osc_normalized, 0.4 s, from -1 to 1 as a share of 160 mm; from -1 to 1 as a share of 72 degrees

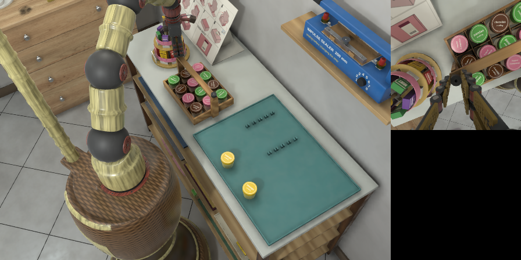R 651 256 991, 0 0 -100, -72 -69 0, 22. Base. Camera -272 -652 2199, 42 40 -82, 60 -80 -8

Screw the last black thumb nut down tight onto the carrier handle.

[-0.002, 0.000, -0.025, 0.000, 0.000, 0.000, 0.99, 0.000, 0.000, 0.000]
